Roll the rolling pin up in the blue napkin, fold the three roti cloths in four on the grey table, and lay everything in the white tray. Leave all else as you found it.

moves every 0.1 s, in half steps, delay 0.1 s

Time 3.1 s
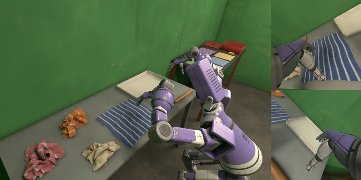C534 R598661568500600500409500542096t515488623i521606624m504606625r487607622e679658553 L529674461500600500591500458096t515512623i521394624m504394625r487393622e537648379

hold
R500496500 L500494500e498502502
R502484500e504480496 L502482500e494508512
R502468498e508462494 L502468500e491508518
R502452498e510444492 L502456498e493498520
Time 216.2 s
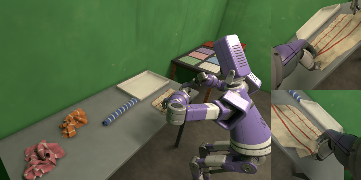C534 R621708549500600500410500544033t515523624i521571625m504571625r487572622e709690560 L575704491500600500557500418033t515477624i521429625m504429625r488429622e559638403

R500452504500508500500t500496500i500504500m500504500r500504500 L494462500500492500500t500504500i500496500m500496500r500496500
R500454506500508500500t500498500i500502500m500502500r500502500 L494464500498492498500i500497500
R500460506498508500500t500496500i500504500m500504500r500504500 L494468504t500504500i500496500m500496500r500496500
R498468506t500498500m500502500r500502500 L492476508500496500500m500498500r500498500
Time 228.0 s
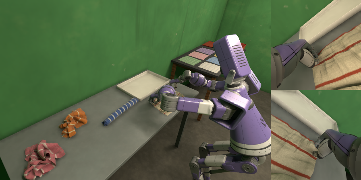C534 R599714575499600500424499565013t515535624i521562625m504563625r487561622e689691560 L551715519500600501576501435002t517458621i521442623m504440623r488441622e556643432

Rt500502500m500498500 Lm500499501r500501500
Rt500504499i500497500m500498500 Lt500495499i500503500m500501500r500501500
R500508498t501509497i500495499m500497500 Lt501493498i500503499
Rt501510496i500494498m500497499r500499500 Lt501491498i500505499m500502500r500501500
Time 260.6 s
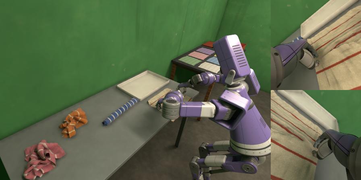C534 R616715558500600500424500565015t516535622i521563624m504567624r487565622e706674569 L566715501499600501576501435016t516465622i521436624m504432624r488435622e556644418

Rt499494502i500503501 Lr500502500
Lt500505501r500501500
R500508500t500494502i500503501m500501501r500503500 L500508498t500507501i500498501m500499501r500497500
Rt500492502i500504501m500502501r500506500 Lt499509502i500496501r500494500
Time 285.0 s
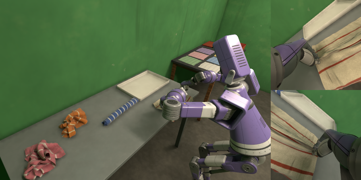C534 R619706555500600500424500565000t514535625i521549625m506550626r487547621e706673570 L569706499499600501576501435000t517462625i521449626m508450627r487453621e556642415

R500458500 L502460498e502472496
R500456498 L504456498
R502454498498500498500 L502452498498500500500
R502448500 L502448498
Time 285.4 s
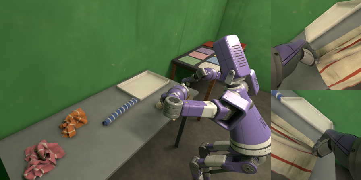C534 R619698555500600500424500565000t514535625i521549625m506550626r487547621e704670571 L569697499499600501576501435000t517462625i521449626m508450627r487453621e556638414

R502446500e486472509 L502446498
R502444498 L504444496
R502442498 L504442496
R502438498 L504438496
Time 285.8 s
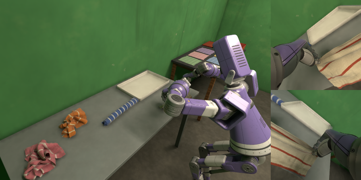C534 R620686554501600500424501565000t514535625i521549625m506550626r487547621e701665573 L570686498499600500576501435000t517462625i521449626m508450627r487453621e557632413

R502434498 L504434496498500498500e508466494
R502434498e486454509 L506434496e508464494
R504434498e492444510 L506434496e508466496
R504444498e496446506 L506444496e508474496
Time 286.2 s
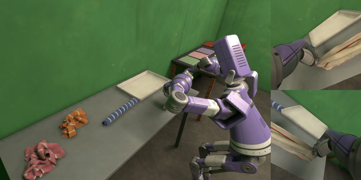C534 R620675554501600500424501565000t514535625i521549625m506550626r487547621e697658574 L571674497500600500576500435000t517462625i521449626m508450627r487453621e559626411

R502460498e498460504 L502460498
R500476500e500476502 L500476498
Re498488500
Li498520490
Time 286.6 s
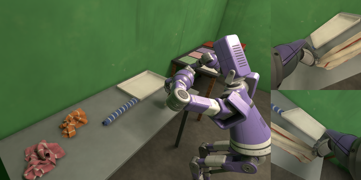C534 R621665554501600500424501565000t514535625i521549625m506550626r487547621e697650575 L572665496500600500576500435000t517462625i521449626m508450627r487453621e560622411

hold
hold
hold
hold
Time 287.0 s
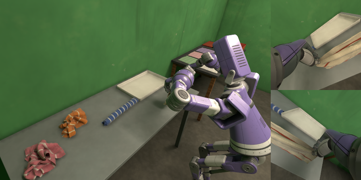C534 R621665554501600500424501565000t514535625i521549625m506550626r487547621e696649575 L572665496500600500576500435000t517462625i521449626m508450627r487453621e560622411

hold
hold
hold
hold
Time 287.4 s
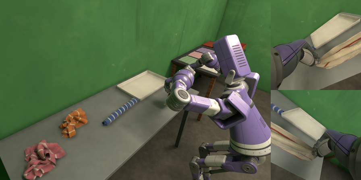C534 R621665554501600500424501565000t514535625i521549625m506550626r487547621e696649575 L572665496500600500576500435000t517462625i521449626m508450627r487453621e560622411

hold
R500504500 L500506500
R500512500 L500512500
R500522500 L500522500
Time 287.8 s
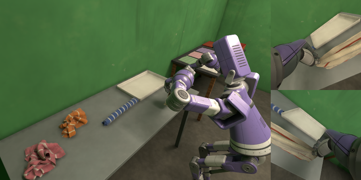C534 R621666554501600500424501565000t514535625i521549625m506550626r487547621e697649575 L572666496500600500576500435000t517462625i521449626m508450627r487453621e560622411

R500530500500500502500 L500530502
R500536500 L500538502
R500538500 L500538500
R500538502 L498538500
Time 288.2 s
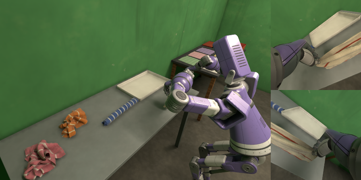C534 R621671554500600500424500565000t514535625i521549625m506550626r487547621e699652575 L572671497500600500576500435000t517462625i521449626m508450627r487453621e559625411

R500538502 L498538500
R496536502502502502500 L496538504502500500500
R494534504 L494534506
R488534510504500504500 L488534510502500502500e496514504
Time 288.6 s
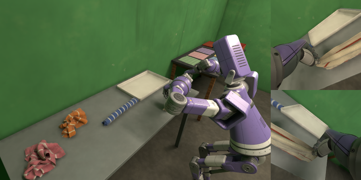C534 R620680554499600500425499566000t514535625i521549625m506550626r487547621e701656575 L571680497500600500576500435000t517462625i521449626m508450627r487453621e558629412

R483532517 L483532515504500504500e498510510
R479532519504500504500 L479532519504500504500
R477532521504500506500 L477532521504500504500
R477530521506500506500 L477528519506500506500
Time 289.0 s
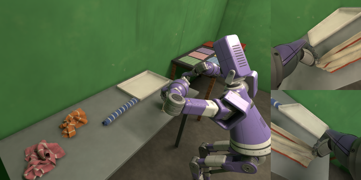C534 R616686558497600503424496565000t514535625i521549625m506550626r487547621e702660574 L567686500498600502576503435000t517462625i521449626m508450627r487453621e557632413

R477528521 L477530519506500506500
R477528519504500504500 L477528519504500504500
R477528519504500506500 L477528521504500504500
R479526519506500506500 L479526521506500504500
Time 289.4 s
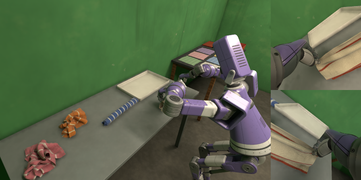C534 R611692562493600505425491565000t514535625i521549625m506550626r487547621e701663573 L562692504494600505576508435000t517462625i521449626m508450627r487453621e556636415

R477526519506500506500e496508498 L477526519506500506500
R477526519 L477526519504500506500
R477526521504500504500 L477526519504500504500
R477526521504500506500 L477526521504500504500
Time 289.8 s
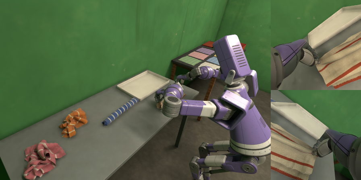C534 R607698566490599508425487565000t514535625i521549625m506550626r487547621e700665573 L558698509490599508575513435000t517462625i521449626m508450627r487453621e556639418

R475524521504500506500 L477524521504500504500e499512516
R475524521504500504500 L475524521504500504500e499510516
R477524521504500504500 L475524521504500504500e499512516
R477526521504500504500 L477526521504500504500e499514516
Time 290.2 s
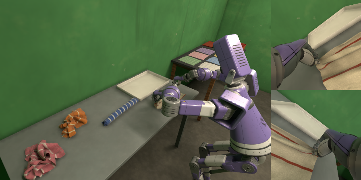C534 R602703570487599511425483564000t514535625i521549625m506551626r487547621e699668572 L553703513488599510575516436000t517462625i521449626m508450627r487453621e556642421

R475522523504500504500 L477524521504500504500
R475522521504500504500 L475524521504500504500
R475524521 L473526521
R475522523502500502500 L475520523502500502500
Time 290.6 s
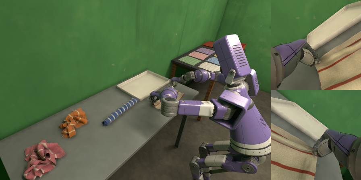C534 R596708575485598513426480564000t514535625i521549625m506551626r487547621e696671571 L547708517485598513574520436000t517462625i521449626m508450627r487453621e555645424

R475518523 L475518523
R475516521 L475514523502500500500
R477512519 L477512519
R481508515 L483508515
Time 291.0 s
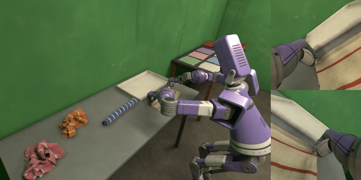C534 R591711579484598514426479564000t514535625i521549625m506551626r487547621e693673570 L542711522485598513574520436000t517462625i521449626m508450627r487453621e556647427

R488504512 L490504510
L494502504e500494506
hold
hold
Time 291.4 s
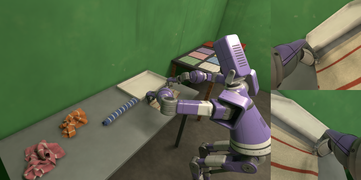C534 R589712581484598514426479564000t514535625i521549625m506551626r487547621e690673570 L540712524485598514574520436000t517462625i521449626m508450627r487453621e556648429

hold
R498500502t505536483i498480490 L498500502
Rt504529488i499485493m498492495r500502500 Lt501471487i498515493m497510494r500498501
R496500502t502512495i500499498m498502498r500508500 L496500504t499489496i499501498m497500498r500492501
R496500504t501505499i501507501m498504499 L496500504t499496499i501498500m496496500r500493500
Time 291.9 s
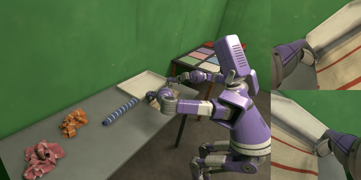C534 R589712581484598514426479564000t514535625i520550625m506551626r487547621e690674570 L540712524485598514574521436000t516462625i520449626m508450627r487453621e556647430

R496500504t502497500i502511500m500510500r500511500 L496500504t499504499i501491500m498492499r501493500
R496502504t501499500i501506500m500505500r500504500 L496500504500500502500t498501500i502497500m498496499r500497500
R496502502t501493500i500507499m500508500r500508500 L496500504t499507500i501493500m499492499r500493500
R496500504t500498500i500501500m500501500r500502500 L496500504t500502500i501499500m500498500r500496500
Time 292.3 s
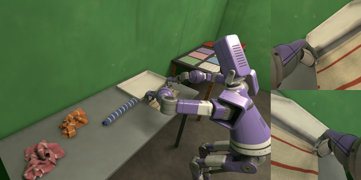C534 R588712582484598514426479564008t515536625i521559626m504559625r487558621e689674570 L539712525484598514574521436005t515463624i520442626m504443626r488445622e556647430

R496500504t500493500i500506500m500506500r500507500 L496500504t500507500i500494500m500493500r500492500
Rt500493500i500506500m500506500r500507500 L496500502t500508500i499493500m500493500r500491500
Lm500493500
Li500496500
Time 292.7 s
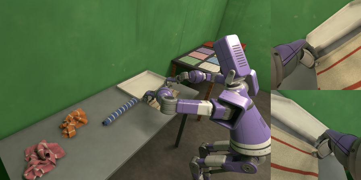C534 R587712583484598514426479564020t515529624i521565625m504565625r487565621e689674570 L538712525484598514574521436018t515469625i521437626m504436625r488436622e556647431

hold
hold
R500496500t500499500i500501500 L500496500t500501500i500499500
R500490500498498498500t500498500i500502500m500502500r500502500 L500490500500502498500t500502500m500499500r500499500
R500482500 L500482500t500503500i500498500m500498500r500498500
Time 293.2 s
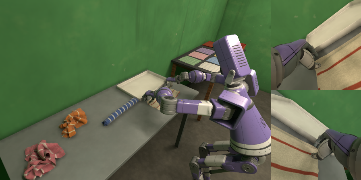C534 R587712583484598514426479564026t515526624i521567625m504568625r487568621e689674570 L538712525484598514574521436026t515473624i521433626m504433625r488432622e556647431

R500476500498496498500t500497500i500503500m500503500r500503500e498480508 L500476500498504498500t500502500
R498472500498492498500t500497500i500503500m500503500r500503500 L502472502496508498500t500503500i500497500m500497500r500497500
R498472500498490496500t500497500 L502470504496510496500i500498500m500498500r500498500
R498474498496488496500t500496500i500503500m500503500r500503500 L502474504496512496500t500504500i500496500m500496500r500496500
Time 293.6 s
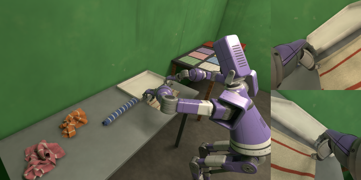C534 R587708582485598512423481561032t515523624i521571625m504571625r487571621e689670571 L538708525486598513572519434031t515476624i521430626m504430625r487430622e556645430

R498476496496486496500t500497500 L504476502498512496500t500502500i500498500m500498500r500499500
R496478496498484496500t500496500i500504500m500504500r500504500 L508480502498516496500t500505500i500495500m500495500r500495500
R494480494498482496500 L512478502496520498500t500502500i500499500m500499500r500498500e500480490
R494482492498478496500t500495500i500505500m500505500r500505500 L516480503496522498500t501506500i500495500m500495500r500494500e502474496
